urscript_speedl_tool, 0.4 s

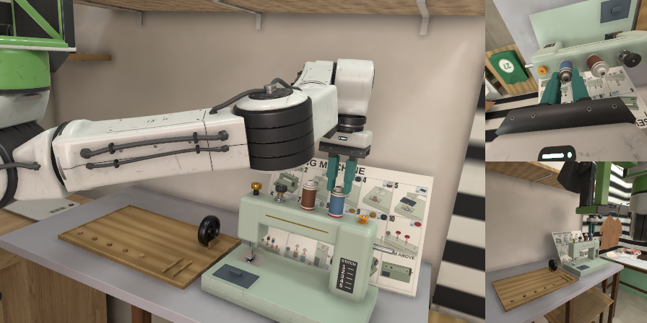R 223 260 776, 0 100 0, -87 0 49, 24. Base. Camera 540, 2 27 96, 100 -6 0

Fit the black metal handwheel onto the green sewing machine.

speedl(in_tool([-0.010, 0.091, -0.083, 0.00, 0.00, -0.19]), a=5)
rq_move(81)
set_base([0.000, 0.000, 0.000])
